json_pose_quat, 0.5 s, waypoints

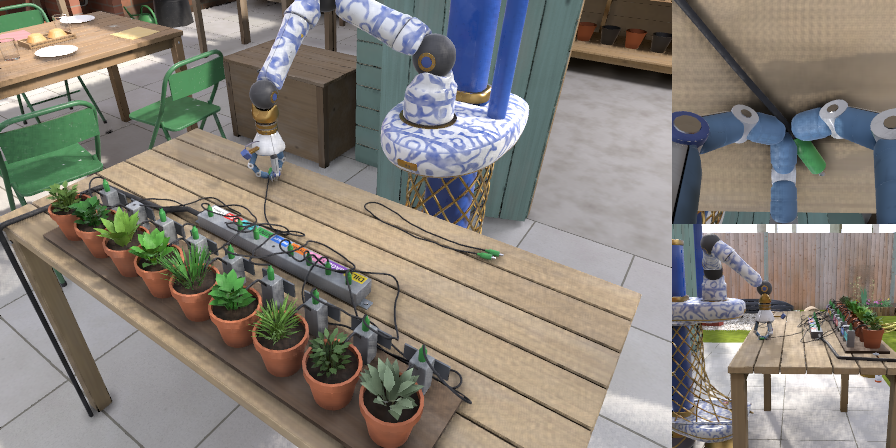R 380 -317 0, 0 -1 -100, -46 -89 0, 4, tips 0 -8 133, 13 7 133, -7 4 133. Base. Camera 1261 596 736, -64 -50 -58, -60 80 -1
{"arm": {"position": [0.380, -0.317, 0.000], "rotation": [0.002, 0.971, -0.238, 0.003], "gripper": 0.004, "thumb": [0.000, -0.008, 0.133], "index": [0.013, 0.007, 0.133], "middle": [-0.007, 0.004, 0.133]}, "base": [0.000, 0.000, 0.000]}

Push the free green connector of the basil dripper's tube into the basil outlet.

{"arm": {"position": [0.380, -0.317, -0.002], "gripper": 0.000, "thumb": [0.000, -0.002, 0.132], "index": [0.010, 0.006, 0.132], "middle": [-0.001, 0.001, 0.133]}}
